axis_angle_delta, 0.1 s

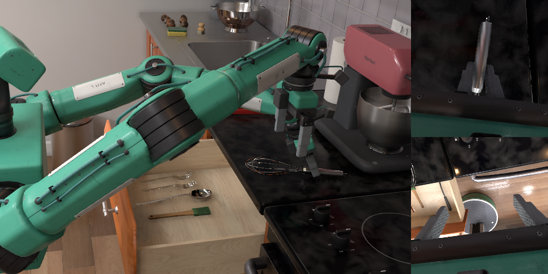R 671 -174 1138, 0 0 -100, 0 -100 0, 110. L 863 30 922, 43 -12 -90, -27 -96 0, 19. Camera 190 -1116 1649, 26 86 -45, 96 -26 6

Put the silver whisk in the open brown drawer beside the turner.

right position: 0.0 0.0 0.0; rotation: -0.39 -0.92 0.02 0.1
left position: 0.0 0.1 2.2; rotation: -0.42 -0.90 -0.07 0.1; gripper: 0.0
